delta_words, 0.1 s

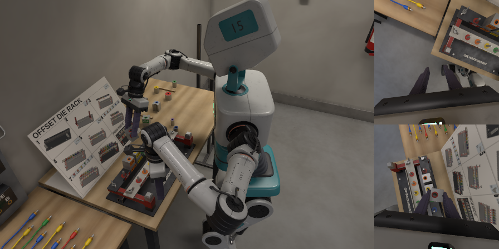R -255 813 948, -20 94 -29, -70 7 72, 38. L -104 812 634, 0 100 0, -13 0 99, 47. Base. Camera 1004, -1 63 77, 100 1 0

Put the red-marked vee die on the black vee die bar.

R left 14 up 2 near 60 tipnear 2 ccw 10 tipleft 4 close 10 L right 0 tipaway 0 B500500500
